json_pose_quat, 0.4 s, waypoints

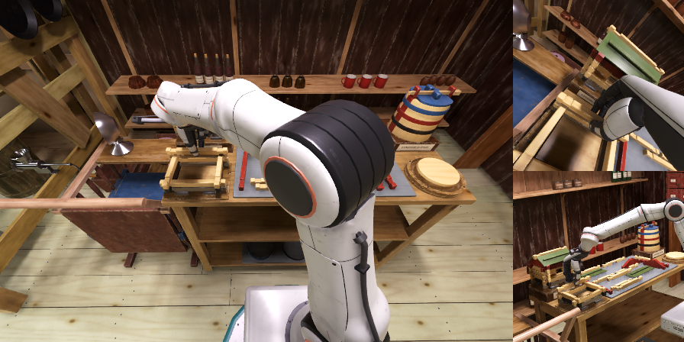R 604 371 111, 0 1 -100, 100 1 0, 13, tips 22 50 176, 33 84 178, 8 84 177, -14 61 79, -31 59 72. Base. Camera 20 157 634, 67 -1 -74, -1 -100 0
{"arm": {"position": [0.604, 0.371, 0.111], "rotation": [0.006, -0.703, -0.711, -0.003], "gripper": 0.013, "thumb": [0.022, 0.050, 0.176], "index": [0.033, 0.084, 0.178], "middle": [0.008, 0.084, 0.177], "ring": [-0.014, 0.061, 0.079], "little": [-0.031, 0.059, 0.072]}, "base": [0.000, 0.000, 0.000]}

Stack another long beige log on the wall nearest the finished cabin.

{"arm": {"position": [0.604, 0.370, 0.096], "rotation": [0.003, -0.706, -0.708, -0.001], "gripper": 0.000, "thumb": [0.023, 0.067, 0.171], "index": [0.032, 0.075, 0.175], "middle": [0.008, 0.076, 0.174]}, "base": [0.000, 0.000, 0.001]}
